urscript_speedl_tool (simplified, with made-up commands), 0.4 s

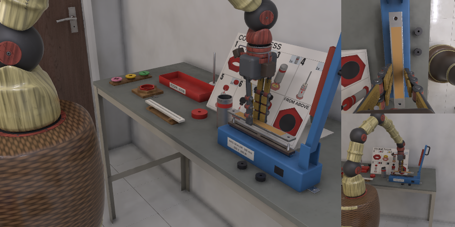R 222 439 958, 1 100 0, -84 1 -54, 27. Base. Camera 1385, -1 40 91, 100 3 0

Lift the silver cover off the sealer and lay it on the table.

speedl(in_tool([-0.143, 0.069, -0.040, 0.00, 0.00, 0.00]), a=5)
rq_move(222)
set_base([0.000, 0.000, 0.000])
